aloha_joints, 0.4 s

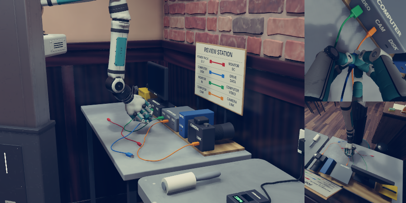R joints 63 70 116 -19 -49 102, 344 -412 70, 51 -44 -74, -78 -60 -18, 8, tips 0 -10 140, 7 -2 138, 7 9 140, -3 15 142, -12 -11 143. Torso joints 872. Base. Camera -1182 -823 550, 94 24 -24, 25 -97 -1
[1.092, 1.224, 2.032, -0.336, -0.849, 1.779, 0.05, 0.000, -0.010, 0.140, 0.007, -0.002, 0.138, 0.007, 0.009, 0.140, -0.003, 0.015, 0.142, -0.012, -0.011, 0.143, 0.872, 0.000, 0.000, 0.000]

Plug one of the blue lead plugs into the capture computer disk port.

[1.027, 1.249, 1.932, -0.014, -0.796, 1.837, 0.00, 0.000, 0.000, 0.133, -0.007, 0.003, 0.127, -0.005, -0.007, 0.126, 0.005, -0.008, 0.125, 0.009, 0.005, 0.125, 0.872, 0.000, 0.000, 0.000]
